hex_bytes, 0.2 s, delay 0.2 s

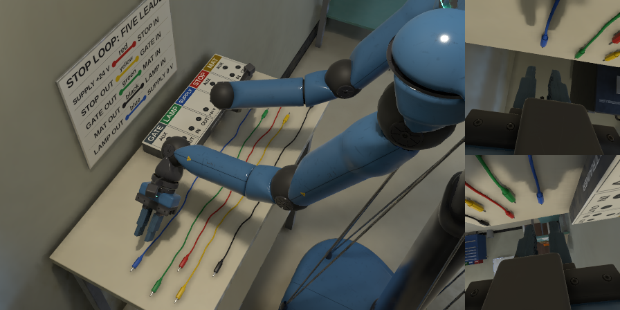R 57 1071 1072, 34 67 66, -89 0 46, 21. L -214 1071 589, -37 67 -65, 87 0 -50, 21. Base. Camera 1156, 0 79 62, 100 -1 0

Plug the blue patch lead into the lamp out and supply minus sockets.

838801833800800800C7E8427F983F800800800C79800800800
